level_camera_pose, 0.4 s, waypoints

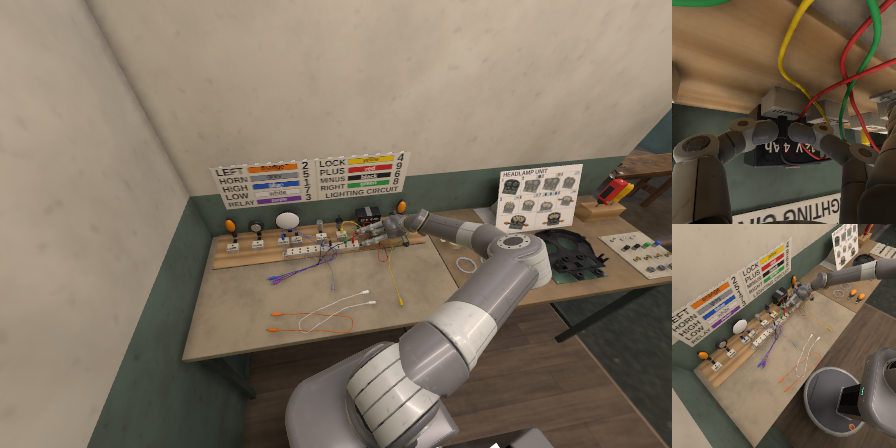R 200 840 813, -45 68 58, -81 -3 -59, 10, tips 0 -19 158, 30 117 163, 0 14 159, -30 119 162. Base. Camera 889, 0 71 71, 100 0 0
R550710453455568558419497441010t500500500i500500500m500500500r500500500 B500500500

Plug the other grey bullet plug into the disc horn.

R550710453455568558419497441017t500498499i500507495m500505501r500508493
